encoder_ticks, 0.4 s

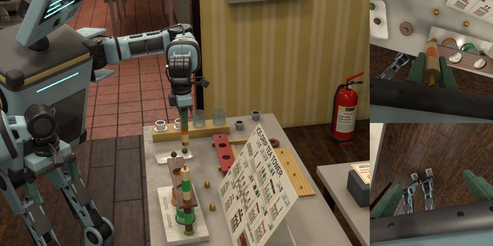R joints 116 58 -85 118 -82 98 -114, 420 -270 317, 0 0 -100, -10 -100 0, 110. L joints 116 52 -92 111 -86 91 -73, 456 249 280, 0 0 -100, 74 -67 0, 24. Torso joints 459. Base. Camera 1336 -854 1055, -55 69 -48, 80 60 -6
3369,2712,1083,3393,1112,3159,752,110,3368,2640,1002,3312,1074,3089,1215,24,459,0,0,2048

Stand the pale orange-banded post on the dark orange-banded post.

3370,2713,1084,3394,1113,3159,752,110,3384,2593,990,3319,1087,3075,1292,14,458,0,0,2048
